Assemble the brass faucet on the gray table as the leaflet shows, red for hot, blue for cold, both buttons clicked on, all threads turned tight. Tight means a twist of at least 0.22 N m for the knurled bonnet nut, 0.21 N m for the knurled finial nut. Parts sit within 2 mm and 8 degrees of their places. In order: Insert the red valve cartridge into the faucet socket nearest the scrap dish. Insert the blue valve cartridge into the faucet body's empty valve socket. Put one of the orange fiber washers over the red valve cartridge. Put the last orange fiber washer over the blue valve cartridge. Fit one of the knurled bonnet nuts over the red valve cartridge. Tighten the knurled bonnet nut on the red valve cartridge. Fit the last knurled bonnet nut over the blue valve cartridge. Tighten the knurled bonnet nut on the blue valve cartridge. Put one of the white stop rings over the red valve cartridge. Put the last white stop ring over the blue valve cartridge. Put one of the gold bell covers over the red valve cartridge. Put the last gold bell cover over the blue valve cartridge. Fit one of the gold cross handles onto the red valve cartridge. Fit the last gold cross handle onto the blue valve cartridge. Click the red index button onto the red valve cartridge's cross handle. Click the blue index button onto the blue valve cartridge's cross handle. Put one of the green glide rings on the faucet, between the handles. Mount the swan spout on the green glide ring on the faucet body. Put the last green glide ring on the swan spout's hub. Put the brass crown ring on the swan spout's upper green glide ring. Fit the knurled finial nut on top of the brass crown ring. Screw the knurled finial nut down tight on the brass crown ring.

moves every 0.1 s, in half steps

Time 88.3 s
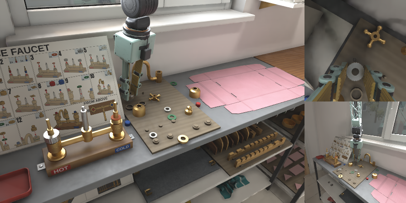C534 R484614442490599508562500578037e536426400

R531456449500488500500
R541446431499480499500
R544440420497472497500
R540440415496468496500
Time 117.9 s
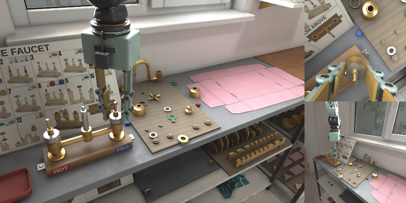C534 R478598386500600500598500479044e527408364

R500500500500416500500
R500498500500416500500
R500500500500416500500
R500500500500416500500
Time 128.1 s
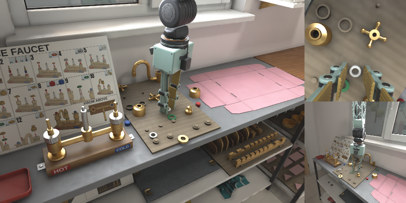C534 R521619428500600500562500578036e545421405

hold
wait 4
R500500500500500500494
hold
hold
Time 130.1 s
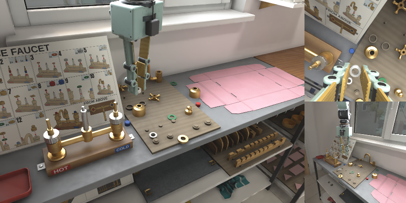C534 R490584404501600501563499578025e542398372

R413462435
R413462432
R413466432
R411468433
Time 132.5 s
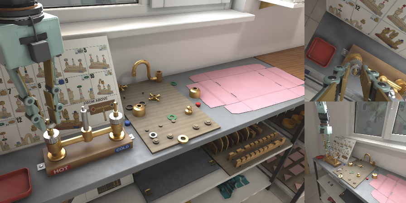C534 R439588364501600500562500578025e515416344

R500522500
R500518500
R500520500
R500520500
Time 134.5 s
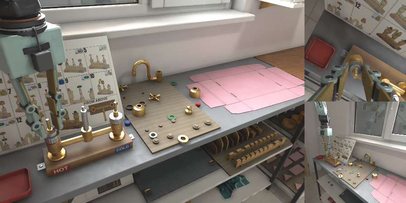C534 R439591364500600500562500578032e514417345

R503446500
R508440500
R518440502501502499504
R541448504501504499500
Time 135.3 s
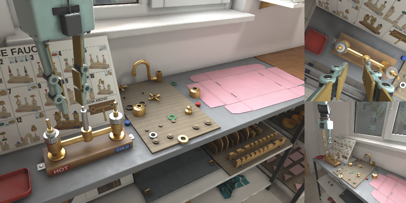C534 R458574367499600500569501573036e530398345

R609526527499518496500
R605536532499518496500
R602540534499518496500
R597548539500518497500
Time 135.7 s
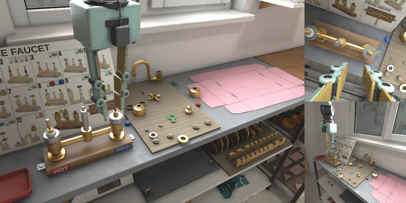C534 R480581373499600500578501563036e536394353

R593552543501518496500
R587558546501518496500
R580562547500516497500
R569566550500514497500
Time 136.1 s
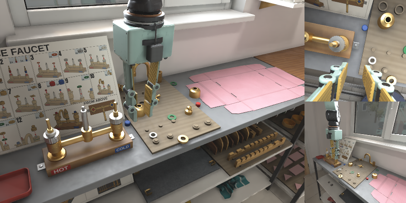C534 R498593383499600499585501552036e537398365

R555564547501510499500
R535558536
R518548521503502497500
R507538510
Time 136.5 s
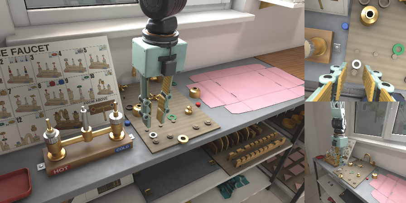C534 R507605391499600499588501548036e535407375

R501530501
R500516500
hold
hold
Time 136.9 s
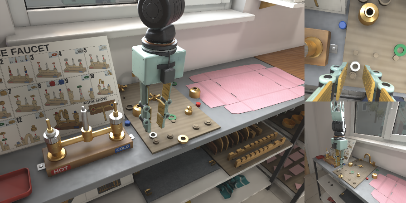C534 R507609391500600500588500548036e532410376

R500508500
R500518500
R499528501
R499532501
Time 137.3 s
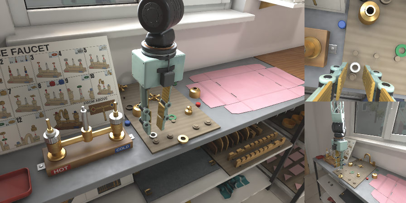C534 R507612391500600500588500548036e530413377

R500530500
R500526500
R500520500
R500514500
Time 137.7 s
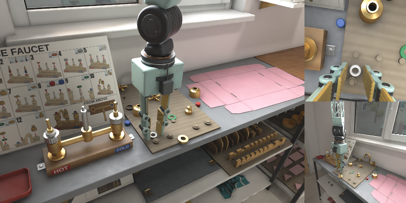C534 R507618391500600500588500548036e527418379

hold
hold
R500500500
R500500500500500500485
hold
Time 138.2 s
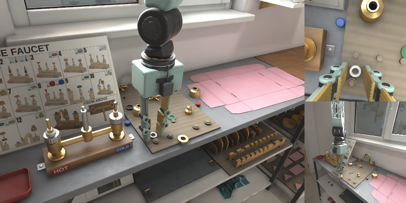C534 R507619391500600500588500548036e527419379

R500502500
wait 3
R500502500500500500494
hold
hold
R500482500
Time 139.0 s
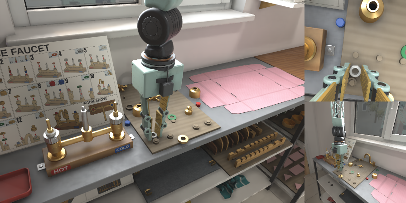C534 R507619391500600500588500548025e527419379

R500460500
R493430499
R486412497
R472398494
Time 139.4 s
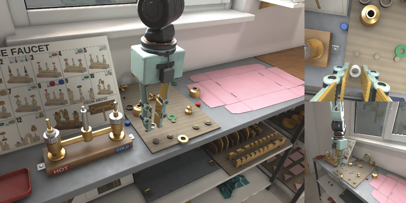C534 R505606391499600501588500548025e533408374

R459398493
R443404491
R432412488
R425420487
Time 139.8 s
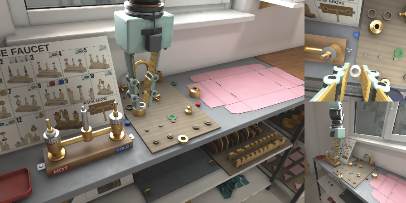C534 R495585389500600501588499548025e541395364

R424432485
R431450487
R442470490
R460496494
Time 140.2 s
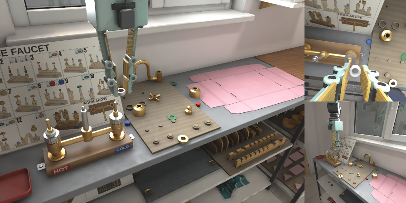C534 R481574386501600501588499548025e540392358

R477516497
R492526500
R497526500
hold
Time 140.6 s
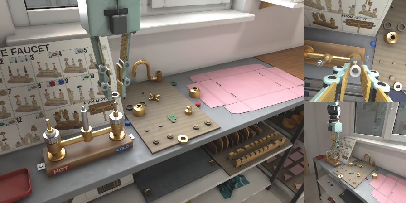C534 R478578386501600500588499548025e537395359

R500506500
hold
hold
R500514500
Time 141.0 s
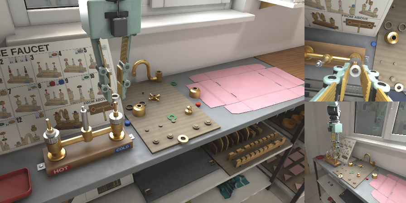C534 R478579386500600500588500548025e537396359

R500528500
R500540500
R500540500
R500536500
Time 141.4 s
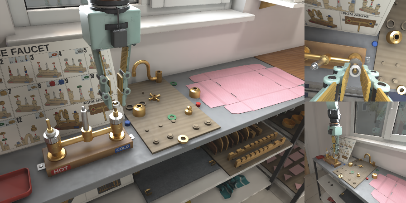C534 R478586386501600500588499548025e533400361

R500530500
R501520499
R501516499
R500520500
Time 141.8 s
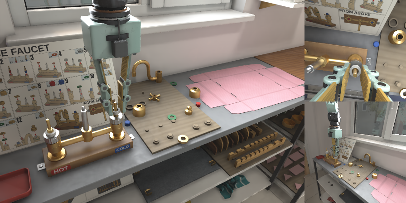C534 R478591386500600500588500548025e531404362

R500520500
R500514500
hold
hold
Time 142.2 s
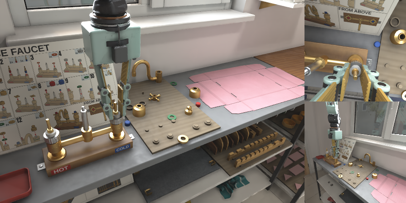C534 R478594386500600500588500548025e529406363

hold
R500500500500500500510
R500500500500500500507
hold
hold
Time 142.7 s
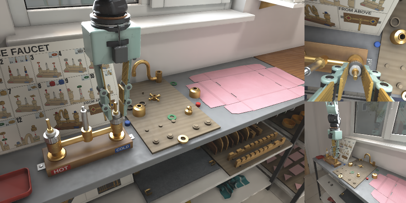C534 R478594386500600500588500548033e529406363

hold
hold
R500490500
R500474500
R500458500
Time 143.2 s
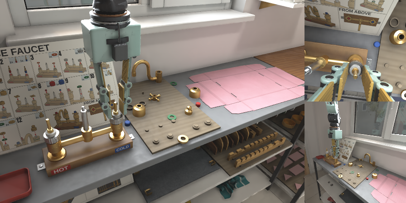C534 R478592386500600500588500548032e530404362

R500448500
R503450506
R506454514
R514468534499500499526
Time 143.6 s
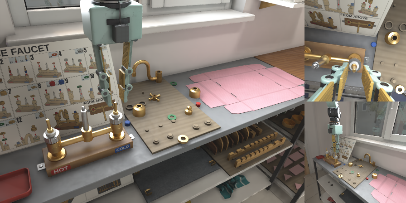C534 R479581387500600501588500548032e536397360

R527480561
R536502582
R541526592
R539552591500500500500
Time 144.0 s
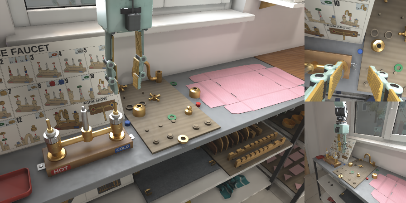C534 R485581402500600499588500548058e541398371

R536566585
R532578575
R528582562
R520576545
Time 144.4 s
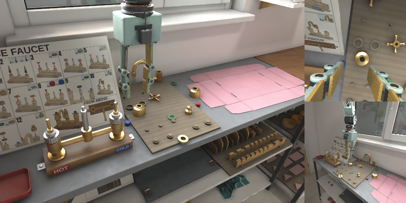C534 R492596418500600498588501548058e539409386

R511564528
R504550513
R503536503
R501524499
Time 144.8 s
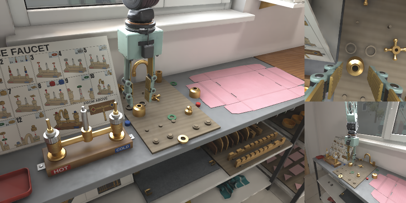C534 R494608422500600499588500548058e536418392

hold
hold
hold
R500508500
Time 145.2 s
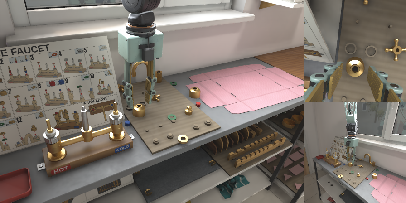C534 R494609422500600500588500548058e535418391

R499520501
R499530501
R500532500
R500530500
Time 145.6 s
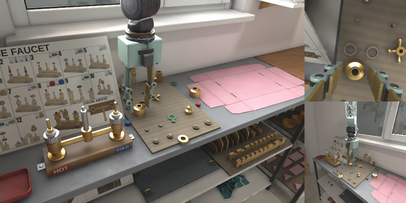C534 R494614422500600500588500548058e533422393

R500526500
R500520500
R500514500
hold
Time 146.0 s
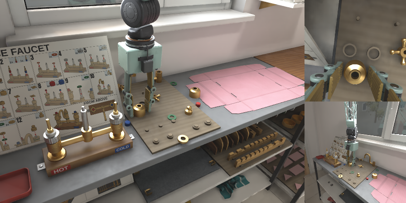C534 R494619422500600500588500548058e532426394

hold
hold
R500500500500500500485
hold
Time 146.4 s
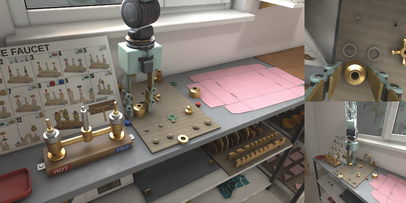C534 R494619422500600500588500548057e532426394

hold
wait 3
R499500499500500500495
hold
R500500500
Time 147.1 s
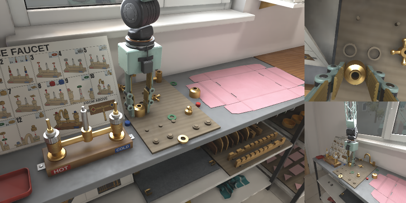C534 R494619422500600500588500548047e531426394

hold
hold
R500482500
R497460497
R486434483
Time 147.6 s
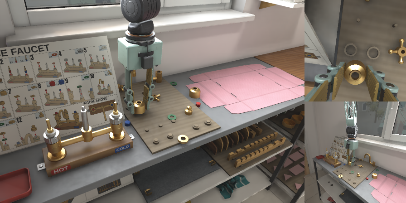C534 R493613422500600500588500548047e533423393

R472422469
R458414455
R447416446
R439424439
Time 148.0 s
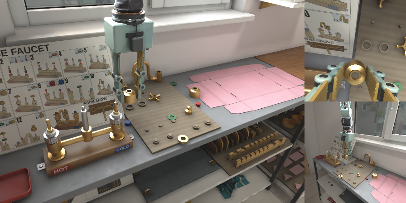C534 R484596412500600501588500548047e535411381

R438430435
R432434432
R430438429
R430446426
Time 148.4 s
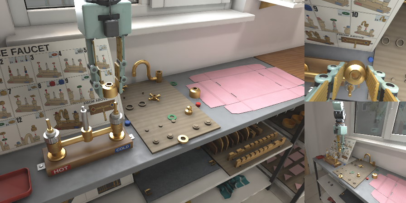C534 R470582397501600501588499548047e533404367

R428452425
R425460422
R423464422
R421472420
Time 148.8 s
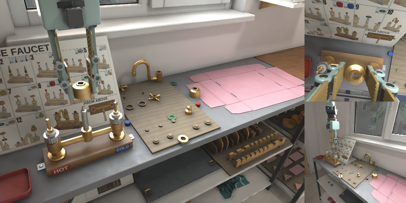C534 R454574381501600501588499548047e529402354

R421482420
R430496426
R439508436
R458520457
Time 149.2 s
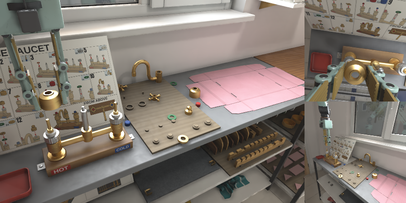C534 R440573366502600501588498548047e522406344

R476526476
R492528491
R499524499
R501516501
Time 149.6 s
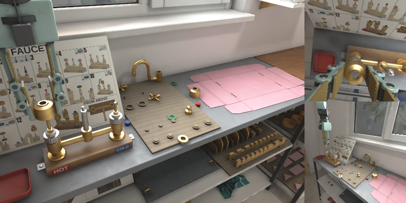C534 R439579364501600500588500548047e519410343

hold
hold
hold
R500514500
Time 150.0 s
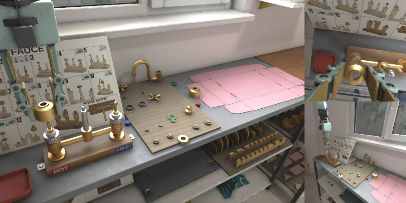C534 R439579364500600500588500548047e519410343

R500530500
R500544500
R500546500
R500546500
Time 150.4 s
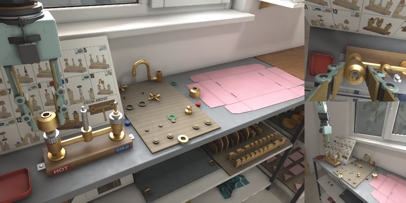C534 R439588364501600500588500548047e515415344

R500548500
R500542500
R500532500
R500524500
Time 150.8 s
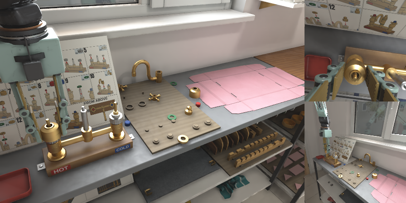C534 R439596364501600500588500548047e512421345

R500516500
R500508500
hold
hold
R500500500500500500510
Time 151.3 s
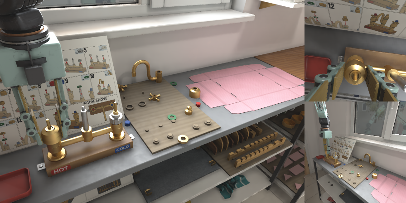C534 R439598364500600500588500548047e511422346

R500500500500500500507
hold
hold
R500498500
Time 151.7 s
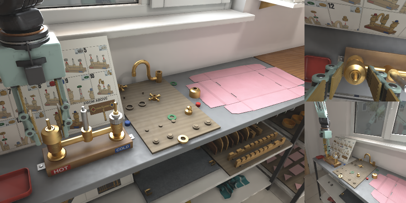C534 R439598364500600500588500548054e511422346

R500484500
R500466500
R500452500
R500448500
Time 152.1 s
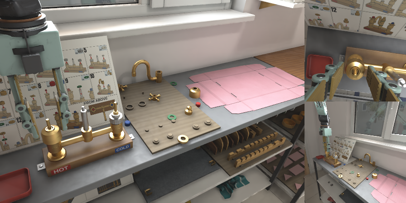C534 R439591364500600500588500548054e513418345

R500448500
R501446501
R513452510
R528458523
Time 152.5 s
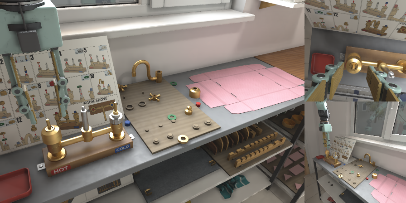C534 R440580365500600500588500548054e518411344

R551466543
R568472560499500499504
R580482570
R583488570
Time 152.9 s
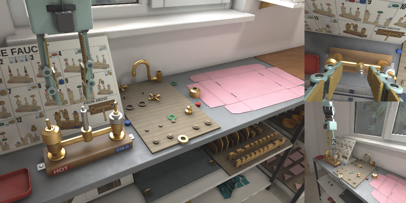C534 R455575378499600499588501548058e527402351

R586496570
R586500573
R586504573
R585508571
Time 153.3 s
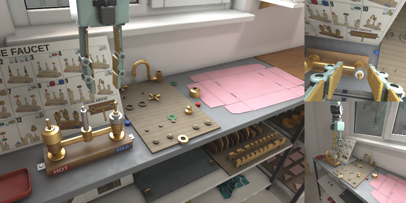C534 R473575393499600499588501548058e537397361

R585510571
R583512573
R585516571
R585518571
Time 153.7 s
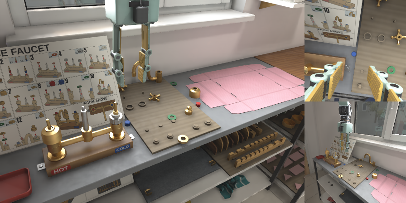C534 R490578408499600499588501548058e545395372

R583520570
R583522570
R583524570
R583528570
